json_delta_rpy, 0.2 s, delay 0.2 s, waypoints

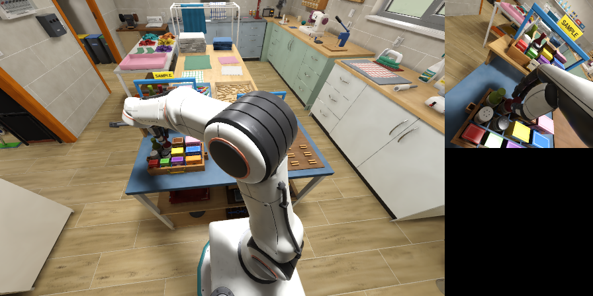R 575 386 145, 2 0 -100, 100 -1 2, 13, tips 21 48 176, 34 81 178, 9 84 178, -15 61 79, -31 60 72. Base. Camera 18 150 686, 64 -7 -76, -11 -99 0

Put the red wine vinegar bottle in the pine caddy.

{"arm": {"position": {"x": -0.4, "y": -1.0, "z": -2.8}, "rotation": {"roll": 0.3, "pitch": 0.2, "yaw": 0.5}, "grip": 0.00, "thumb": {"thumb_x": 1.3, "thumb_y": 19.9, "thumb_z": -6.7}, "index": {"index_x": -2.0, "index_y": -9.6, "index_z": -3.3}, "middle": {"middle_x": -0.6, "middle_y": -11.1, "middle_z": -5.3}, "ring": {"ring_x": -0.4, "ring_y": 0.5, "ring_z": -0.3}, "little": {"little_x": 1.0, "little_y": -0.7, "little_z": 0.7}}, "base": {"forward": -0.1, "left": 0.1, "turn_left": 0.0}}
